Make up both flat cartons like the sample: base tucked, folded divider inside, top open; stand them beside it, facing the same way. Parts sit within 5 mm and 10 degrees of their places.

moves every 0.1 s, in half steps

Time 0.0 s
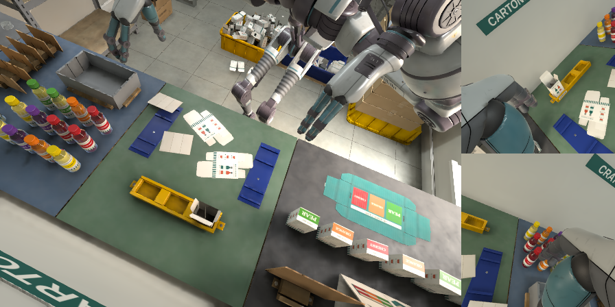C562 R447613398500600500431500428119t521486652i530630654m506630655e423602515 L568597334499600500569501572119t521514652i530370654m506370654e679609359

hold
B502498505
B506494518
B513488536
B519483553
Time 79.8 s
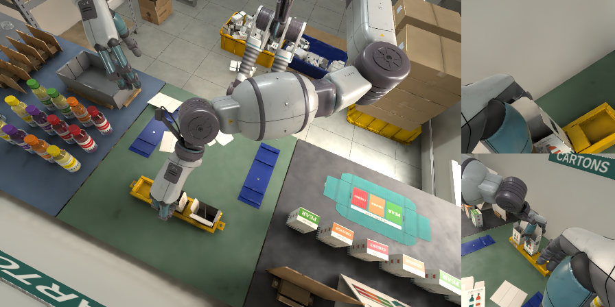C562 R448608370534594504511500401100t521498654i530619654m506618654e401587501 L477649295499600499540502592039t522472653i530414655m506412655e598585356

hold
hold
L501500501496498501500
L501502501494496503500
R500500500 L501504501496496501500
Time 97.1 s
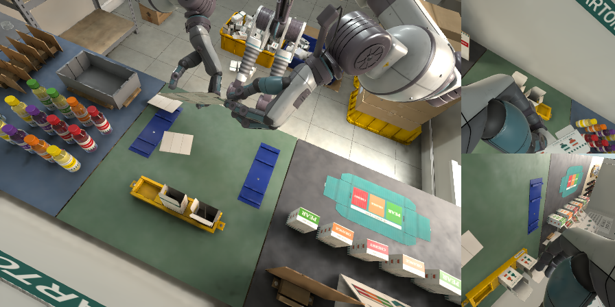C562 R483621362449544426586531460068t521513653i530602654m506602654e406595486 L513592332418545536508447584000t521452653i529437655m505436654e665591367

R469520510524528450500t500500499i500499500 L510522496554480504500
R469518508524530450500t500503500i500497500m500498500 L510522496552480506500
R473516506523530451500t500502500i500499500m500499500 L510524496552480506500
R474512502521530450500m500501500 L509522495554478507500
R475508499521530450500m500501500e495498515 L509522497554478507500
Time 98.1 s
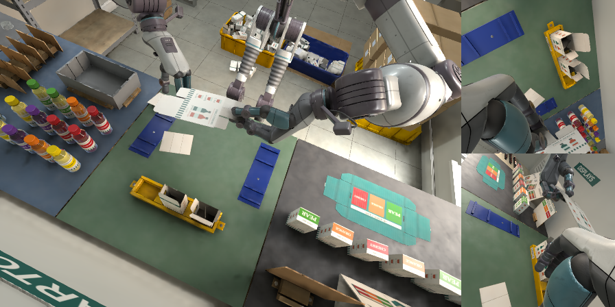C562 R472628364487596475561488422065t522515653i530600655m506601654e405597493 L517601330403503524500400510000t521452653i529437655m505436654e668601371

R479494489521532450500 L504508499521492502500
R479492487521530450500
R478492485523530451500 L499500501
R479488481523530451500
R479488481523530451500e501506499
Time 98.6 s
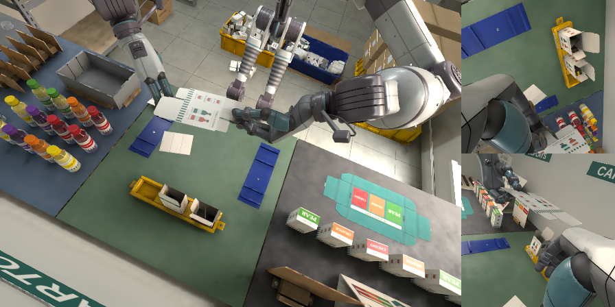C562 R468626362526596493531485406065t522515653i530600655m506601654e405600493 L517602330402500521500400500000t521452653i529437655m505436654e669602372

R481486480523530451500e501506499
R479484478523530451500e503508497
R479484478523530451500
R478480477523530451500
R480480475523528451500
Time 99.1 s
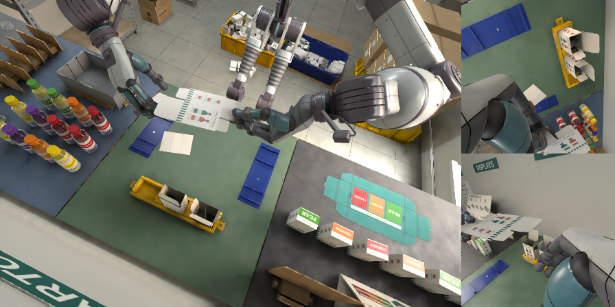C562 R464620355568574500498502400065t522515653i530600655m506601654e406602492 L517602330402500521500400500000t521452653i529437655m505436654e669602372

R478480474523528448500
R477478472523526448500
R477476472523526448500
R477476472523526448500e504510496 L500500500
R477478472523524448500
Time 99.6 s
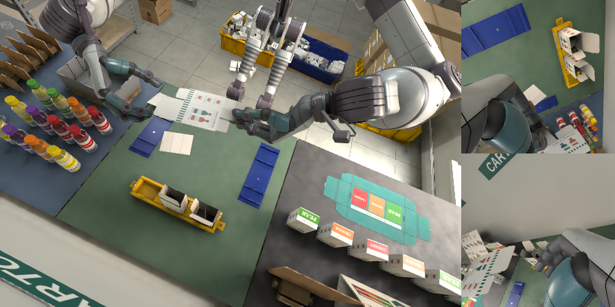C562 R460612348593537492481528406065t522515653i530600655m506601654e408606490 L517602330402500521500400500000t521452653i529437655m505436654e669602372

R475476474523524448500
R475478474524522447500
R494476470520520454500 Lt501484494i500511495m501504498
R529478464512514466500
R546484470508508482500
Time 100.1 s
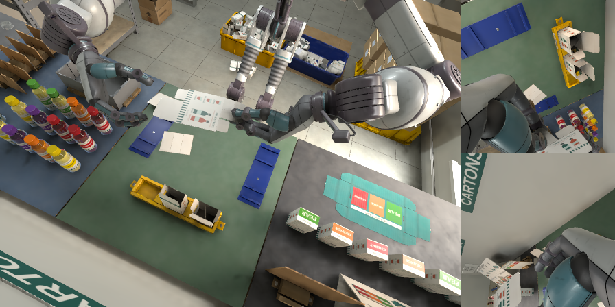C562 R460605340598502480482551416065t522515653i530600655m506601654e410610488 L517602330402500521500400500000t521452653i530437655m506436655e669602372

R530492485
hold
hold
R499502501499500499500
hold
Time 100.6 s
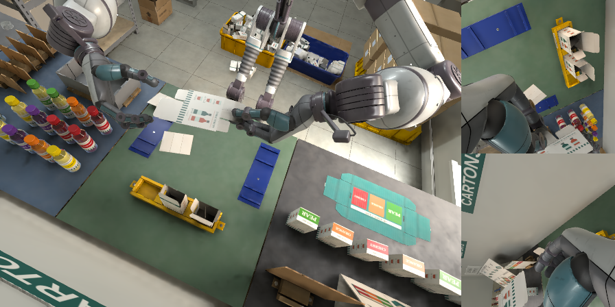C562 R462604339598500479482551416065t522515653i530600655m506601654e411610486 L517602330402500521500400500000t522452653i530437655m506435655e669602372

hold
R531496490494500500500t500497500i500503500m500502500e503502492
R561496481490500498500e509512480
R581496478490500498500m500502500e514516474
R580498483490500501500e513516479
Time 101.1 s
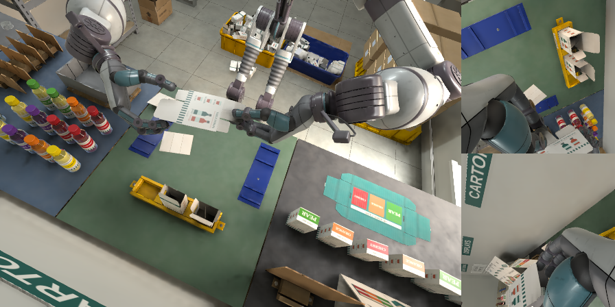C562 R475604335598498480483547413070t521513653i530603655m506603654e412613483 L517602330402500521500400500000t522452653i530437655m506435655e669602372

R565496488483500502500e513518485
R547500492479500504500e516528491
R526502495479502504500
R513500499481502504500
R504498499484500504500
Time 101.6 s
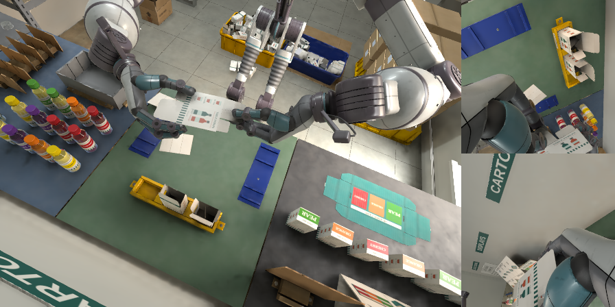C562 R484604334598499479481531407070t521513653i530603655m506603654e416619481 L517602330402500521500400500000t521452653i530437655m506435655e669602372

R500490500486500502500
R500488500487500501500
R500486500486500502500
R500486503486500502500
R500484506486500502500
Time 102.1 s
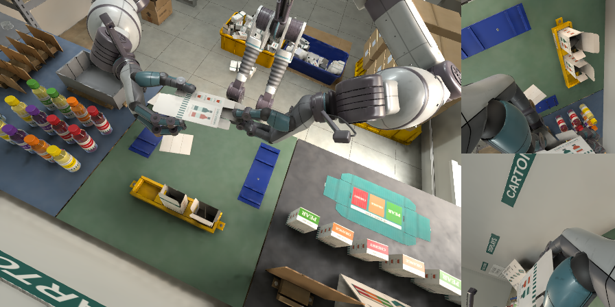C562 R484600334598499480480518404070t522513653i530603655m506603654e418623481 L517602330402500521501400500000t521452653i530437654m506435655e669602372

R503486509486500502500t500500501
R501486510486502502500
R502488514486502502500
R502488517486500502500
R504494519487500501500
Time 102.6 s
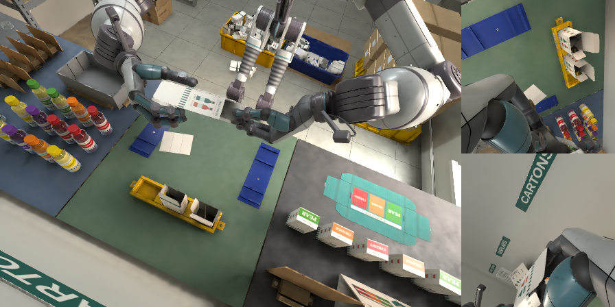C562 R484597337598499479479506402070t522513654i530604654m506603654e420628483 L517602330402500521501400500000t521452653i530437654m506435655e669602372

R504494519489500502500
R507496519489500502500
R505496517490500501500 Lt502484495m500507497
R502500511494498500500e504510507
R501500504497498500500e500502503
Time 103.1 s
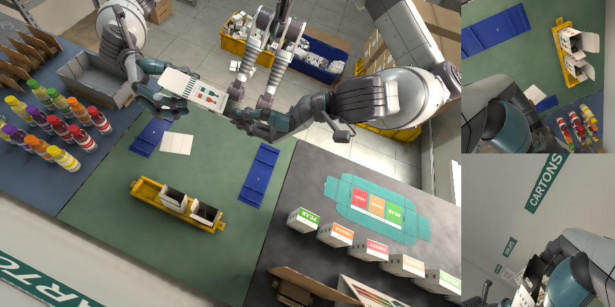C562 R485596341598498479479498402070t522513654i530604654m506603654e422632486 L517602330402500521501400500000t521452653i530437654m505435655e669602372

R500498500
hold
Ri500499500
hold
R501498501
hold
R501498501i500498500
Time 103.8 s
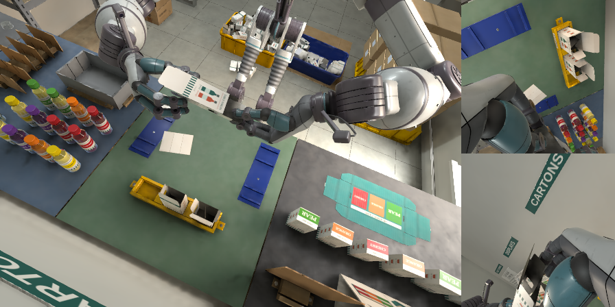C562 R485596341598498480480498402070t522513654i530604654m506603654e421631486 L517602330402500521501400500000t521452653i530437654m505435655e669602372

hold
hold
hold
hold
R503496497504502507500
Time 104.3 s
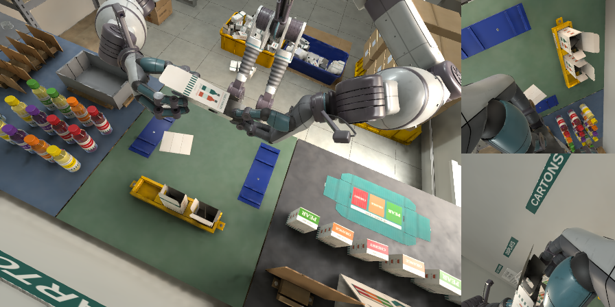C562 R485596341598498480480498402070t522513654i530603655m506603654e421631486 L517602330402500521501400500000t521452653i530437654m505435655e669602372

R504492496510504513500
R504486496511506517500i499499501
R504490496511506517500
R504488496511506517500
R504490493511506517500
